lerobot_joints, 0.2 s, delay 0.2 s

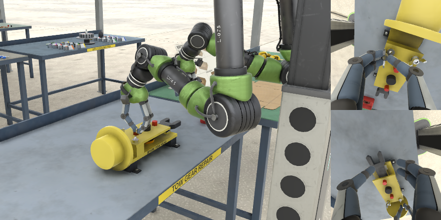R joints -25 -19 134 -24 -83 -144, 368 -139 183, 0 0 -100, -97 26 0, 48, tips 0 -33 145, 12 32 147, -12 32 146. L joints -21 -17 126 -17 -79 -150, 373 136 135, -11 -2 -99, 98 18 -11, 5, tips 0 11 145, 12 -12 146, -12 -11 146. Torso joints 738. Base. Camera -292 1001 565, 52 -79 -32, -84 -55 2
{"right_j1.pos": -24.7, "right_j2.pos": -18.8, "right_j3.pos": 134.4, "right_j4.pos": -24.5, "right_j5.pos": -83.4, "right_j6.pos": -144.4, "right_grip.pos": 38, "right_thumb_x.pos": 0.0, "right_thumb_y.pos": -32.9, "right_thumb_z.pos": 144.9, "right_index_x.pos": 11.5, "right_index_y.pos": 31.6, "right_index_z.pos": 146.6, "right_middle_x.pos": -11.5, "right_middle_y.pos": 32.1, "right_middle_z.pos": 146.2, "left_j1.pos": -20.8, "left_j2.pos": -17.0, "left_j3.pos": 125.8, "left_j4.pos": -17.1, "left_j5.pos": -79.4, "left_j6.pos": -150.0, "left_grip.pos": 4, "left_thumb_x.pos": 0.0, "left_thumb_y.pos": 11.1, "left_thumb_z.pos": 144.5, "left_index_x.pos": 11.5, "left_index_y.pos": -12.3, "left_index_z.pos": 146.2, "left_middle_x.pos": -11.5, "left_middle_y.pos": -10.8, "left_middle_z.pos": 146.0, "t1.pos": 738.1, "forward.pos": 0.0, "left.pos": 0.0, "turn_left.pos": 0.0}

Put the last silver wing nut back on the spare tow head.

{"right_j1.pos": -24.7, "right_j2.pos": -18.8, "right_j3.pos": 134.4, "right_j4.pos": -24.4, "right_j5.pos": -83.4, "right_j6.pos": -144.4, "right_grip.pos": 38, "right_thumb_x.pos": 0.0, "right_thumb_y.pos": -33.2, "right_thumb_z.pos": 144.9, "right_index_x.pos": 11.5, "right_index_y.pos": 31.6, "right_index_z.pos": 146.5, "right_middle_x.pos": -11.5, "right_middle_y.pos": 31.5, "right_middle_z.pos": 146.1, "left_j1.pos": -19.6, "left_j2.pos": -15.6, "left_j3.pos": 123.4, "left_j4.pos": -16.7, "left_j5.pos": -77.9, "left_j6.pos": -150.9, "left_grip.pos": 0, "left_thumb_x.pos": 0.0, "left_thumb_y.pos": 2.2, "left_thumb_z.pos": 140.6, "left_index_x.pos": 11.5, "left_index_y.pos": -4.3, "left_index_z.pos": 143.2, "left_middle_x.pos": -11.5, "left_middle_y.pos": -3.8, "left_middle_z.pos": 143.1, "t1.pos": 738.1, "forward.pos": 0.0, "left.pos": 0.0, "turn_left.pos": 0.0}
